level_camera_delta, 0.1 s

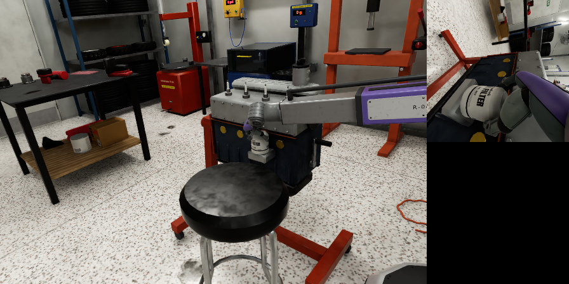R 154 509 1165, 50 77 39, -62 0 78, 68, tips 14 5 123, 24 87 123, 6 88 123, -8 28 68, -17 31 59. Camera 1300, -4 40 91, 100 9 0

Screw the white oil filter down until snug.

R499500502500543499485t506542489i497471497m500480496r500500496l500501498
